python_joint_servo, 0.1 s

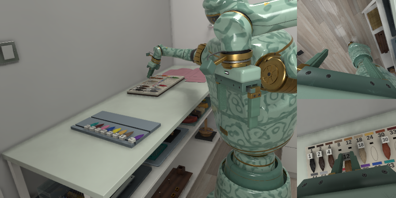R joints 130 116 -100 70 -127 82 -24, 269 -828 89, 35 -32 -88, -71 -70 -2, 22. L joints 28 128 7 132 163 -98 67, 335 332 251, -3 0 -100, 1 -100 0, 110. Torso joints 195. Base. Camera 652 784 490, -20 -92 -33, -96 25 -10
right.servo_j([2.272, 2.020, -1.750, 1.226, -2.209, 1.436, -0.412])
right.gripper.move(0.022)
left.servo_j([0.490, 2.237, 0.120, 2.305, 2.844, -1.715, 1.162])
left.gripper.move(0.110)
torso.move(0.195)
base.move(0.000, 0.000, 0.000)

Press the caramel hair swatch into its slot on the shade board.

right.servo_j([2.272, 2.019, -1.751, 1.228, -2.211, 1.437, -0.409])
right.gripper.move(0.000)
left.servo_j([0.486, 2.236, 0.120, 2.302, 2.842, -1.715, 1.161])
base.move(-0.012, -0.011, 0.000)
